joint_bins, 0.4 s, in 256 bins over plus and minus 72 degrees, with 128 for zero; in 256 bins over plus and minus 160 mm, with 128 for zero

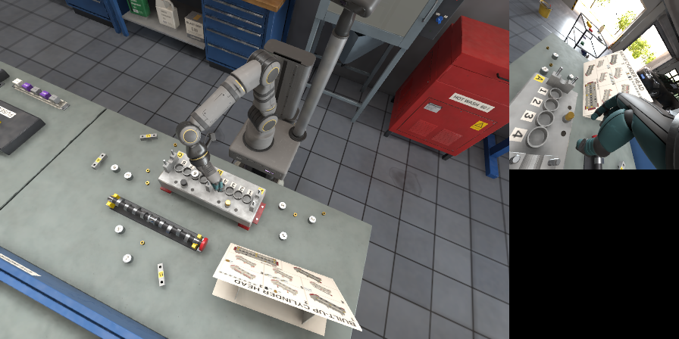R joints 36 3 15 109 39 69 -99, 418 -28 213, 0 -1 -100, 45 90 -1, 25, tips 13 13 104, 13 65 106, 5 36 62. Torso joints 564. Base. Camera 720 178 990, -47 -12 -87, -41 90 10

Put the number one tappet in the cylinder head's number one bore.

112 131 140 130 129 110 144 82 128 128 128 128 128 128 128 128 128 128 128 128 128
